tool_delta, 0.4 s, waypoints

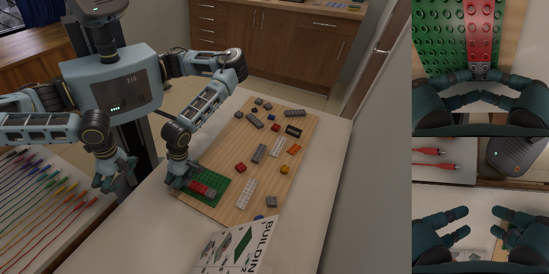R -270 574 404, 0 100 0, 46 0 89, 32, tips 19 -24 109, 19 24 109, -19 24 109, -19 -24 109. L -95 668 471, -1 100 -2, -51 -2 -86, 20, tips 19 16 108, 19 -20 107, -19 -6 104, -19 6 104. Base. Camera 1451, -1 69 72, 100 2 0

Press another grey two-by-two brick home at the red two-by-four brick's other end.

R499499500500500500501t500500500i500500500m500500500r500500500 L501499496501498500485t500492497i500513494m500503498r500498499 B500500500
